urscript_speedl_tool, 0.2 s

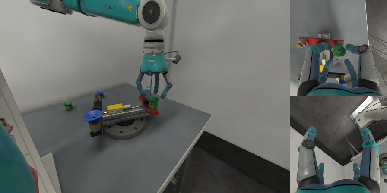R 508 -68 15, 0 100 0, -75 0 66, 126, tips 0 -73 123, 72 0 123, 0 72 123, -72 0 123. L 27 144 326, 2 100 0, 94 -2 -34, 49, tips 0 31 123, 31 0 123, 0 -31 123, -31 0 123. Base. Head 41 25. Camera 291, 0 43 90, 100 0 0

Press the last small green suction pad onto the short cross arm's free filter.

speedl(in_tool([0.000, 0.000, 0.000, 0.00, 0.00, 0.00]), a=5) # right
rq_move(0) # right
set_thumb([0.000, 0.000, 0.000]) # right
set_index([0.000, 0.000, 0.000]) # right
set_middle([0.000, 0.000, 0.000]) # right
set_ring([0.000, 0.000, 0.000]) # right
speedl(in_tool([-0.006, -0.126, -0.140, 0.00, 0.00, 0.00]), a=5) # left
rq_move(151) # left
set_thumb([0.000, 0.007, 0.000]) # left
set_index([0.000, 0.000, 0.000]) # left
set_middle([0.000, 0.000, 0.000]) # left
set_ring([-0.008, 0.000, 0.000]) # left
set_base([0.000, 0.000, 0.00])
set_head([0.00, 0.00])
